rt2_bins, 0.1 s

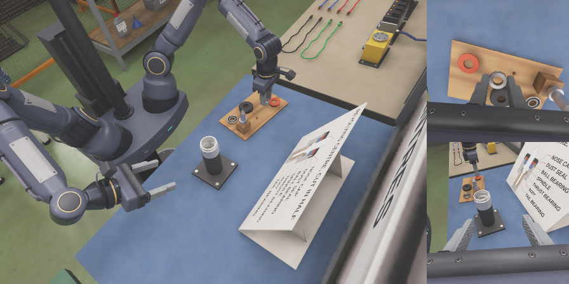R 467 -183 245, 23 86 -45, 96 -27 0, 80. L 479 321 90, 0 0 -100, -1 -100 0, 28. Base. Camera 850 -328 832, -45 41 -79, 79 60 -14

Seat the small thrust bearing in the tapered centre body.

0 128 128 128 128 128 128 70 128 127 138 128 128 128 207 128 128 128
